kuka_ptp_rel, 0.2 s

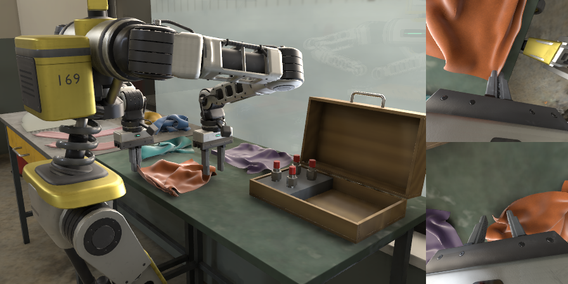R joints 82 15 -110 103 -103 71 2, 351 -13 798, 0 -1 -100, -100 1 0, 43. L joints 69 55 -118 143 45 -75 7, 199 183 784, 0 0 -100, -100 0 0, 2. Torso joints 404. Base. Camera -343 -896 1207, 59 76 -28, 78 -62 -1

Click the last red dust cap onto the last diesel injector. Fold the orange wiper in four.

R: PTP_REL {A1 -0.37, A2 -0.26, A3 -0.21, A4 -0.61, A5 -0.11, A6 -0.18, A7 -0.23}
R: GRIP(40.4)
L: GRIP(0.0)
